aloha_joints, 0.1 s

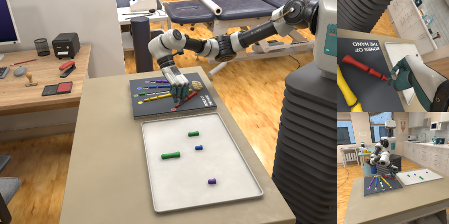R joints 30 53 93 93 -104 -83, 460 -402 848, 18 2 -98, -10 100 0, 2, tips 16 35 123, 16 61 124, 6 43 71, -10 41 63, -21 39 57. Torso joints 251. Base. Camera 1148 429 1458, -52 -68 -52, -77 63 -6
[0.530, 0.925, 1.623, 1.619, -1.809, -1.447, 0.02, 0.016, 0.035, 0.123, 0.016, 0.061, 0.124, 0.006, 0.043, 0.071, -0.010, 0.041, 0.063, -0.021, 0.039, 0.057, 0.251, 0.000, 0.000, 0.000]

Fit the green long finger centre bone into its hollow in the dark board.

[0.549, 0.832, 1.730, 1.503, -1.767, -1.147, 0.11, 0.015, 0.029, 0.125, 0.015, 0.065, 0.126, 0.006, 0.043, 0.073, -0.010, 0.041, 0.065, -0.021, 0.039, 0.060, 0.251, 0.000, 0.000, 0.000]
